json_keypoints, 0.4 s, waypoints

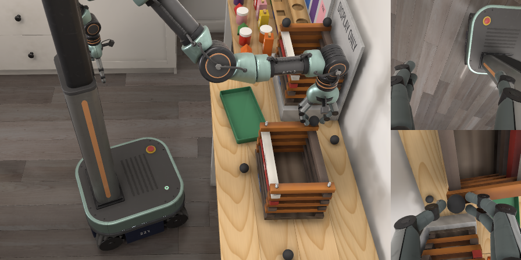R 525 -498 982, -1 0 -100, -90 43 0, 31, tips 0 -25 145, 12 23 147, -12 24 147. L 0 300 677, 0 0 -100, 0 -100 0, 126, tips 0 75 145, 12 -74 147, -12 -74 147. Base. Camera -159 -1225 2044, 24 59 -77, 93 -36 1
{"right": {"points": [526.3, -497.4, 1101.5, 548.5, -508.9, 981.4, 502.5, -486.9, 981.6], "thumb": [0.0, -24.6, 145.3], "index": [11.5, 23.5, 146.5], "middle": [-11.5, 23.5, 146.7]}, "left": {"points": [0.5, 299.9, 797.3, 0.3, 227.1, 677.2, 0.3, 373.2, 677.5], "thumb": [0.0, 75.1, 145.4], "index": [11.5, -74.1, 146.5], "middle": [-11.5, -74.1, 146.5]}, "base": [0.0, 0.0, 0.000]}

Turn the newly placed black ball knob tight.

{"right": {"points": [526.3, -498.8, 1101.0, 542.8, -506.9, 981.0, 510.0, -491.2, 980.9], "thumb": [0.0, -13.2, 143.1], "index": [11.5, 15.6, 145.2], "middle": [-11.5, 15.8, 145.4]}, "left": {"points": [0.4, 299.8, 797.4, 0.3, 226.9, 677.3, 0.3, 373.0, 677.5]}, "base": [0.1, 0.1, 0.000]}
